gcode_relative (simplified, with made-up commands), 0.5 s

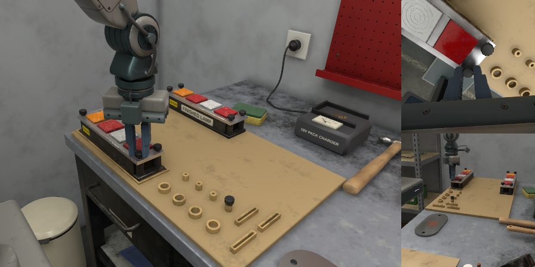R 387 155 80, 0 -1 -100, 69 -72 1, 15. Base. Camera 109 -321 415, 60 65 -48, 75 -66 5

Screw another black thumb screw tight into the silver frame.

G91 G1 X0.1 Y0.8 Z0.0 A0.3 B-0.3 C-58.9 S6.4
